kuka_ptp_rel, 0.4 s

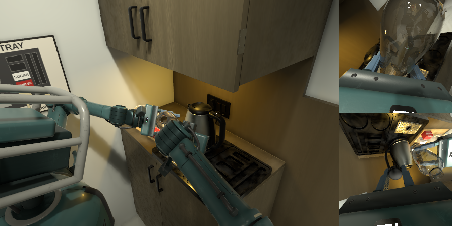R joints 117 35 -79 117 81 -67 -118, 440 5 250, 63 51 -59, -56 82 11, 32. L joints 134 71 -119 134 -130 33 11, 480 163 201, 83 -50 -27, -50 -41 -76, 66. Torso joints 248. Base. Camera 125 -399 629, 45 75 -49, 84 -53 -5

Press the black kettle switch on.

R: PTP_REL {A1 7.63, A2 -9.50, A3 4.47, A4 -8.99, A5 12.89, A6 -4.70, A7 -32.00}
R: GRIP(19.8)
L: PTP_REL {A1 1.25, A2 -0.38, A3 -1.51, A4 0.02, A5 -0.59, A6 -0.35, A7 0.88}
L: GRIP(60.8)
